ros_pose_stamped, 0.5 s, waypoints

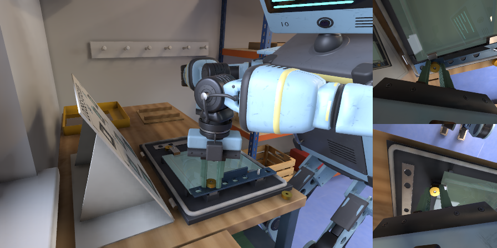R 418 -150 56, 0 1 -100, -44 90 1, 22. L 559 77 59, 1 0 -100, -87 50 -1, 22. Base. Camera 812 467 372, -41 -84 -35, -90 43 1
right_pose: {position: {x: 0.4180, y: -0.1504, z: 0.0564}, orientation: {x: -0.224, y: 0.975, z: 0.003, w: 0.001}}
right_gripper: {position: 0.0221}
left_pose: {position: {x: 0.5589, y: 0.0766, z: 0.0594}, orientation: {x: -0.500, y: 0.866, z: -0.002, w: 0.004}}
left_gripper: {position: 0.0221}
base: {forward: 0.0000, left: 0.0000, turn_left: 0.000}

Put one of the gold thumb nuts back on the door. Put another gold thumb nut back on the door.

right_pose: {position: {x: 0.4190, y: -0.1505, z: 0.0543}, orientation: {x: 0.350, y: 0.937, z: 0.002, w: -0.003}}
right_gripper: {position: 0.0000}
left_pose: {position: {x: 0.5591, y: 0.0775, z: 0.0573}, orientation: {x: 0.057, y: 0.998, z: 0.005, w: 0.003}}
left_gripper: {position: 0.0004}
base: {forward: 0.0000, left: 0.0001, turn_left: 0.000}
